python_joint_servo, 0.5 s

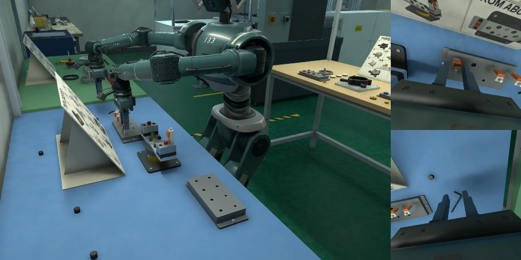R joints 87 62 -90 92 -91 87 -150, 481 -359 107, 0 1 -100, 1 -100 -1, 30. L joints 92 6 -104 85 93 -77 81, 439 -41 65, 1 0 -100, 3 -100 0, 30. Torso joints 423. Base. Camera 660 1094 556, -38 -82 -42, -91 42 1
right.servo_j([1.519, 1.087, -1.572, 1.614, -1.591, 1.517, -2.626])
right.gripper.move(0.030)
left.servo_j([1.600, 0.100, -1.814, 1.482, 1.615, -1.337, 1.405])
left.gripper.move(0.030)
torso.move(0.423)
base.move(0.000, 0.000, 0.000)

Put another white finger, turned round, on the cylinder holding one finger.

left.servo_j([1.587, 0.097, -1.821, 1.477, 1.603, -1.328, 1.407])
left.gripper.move(0.000)
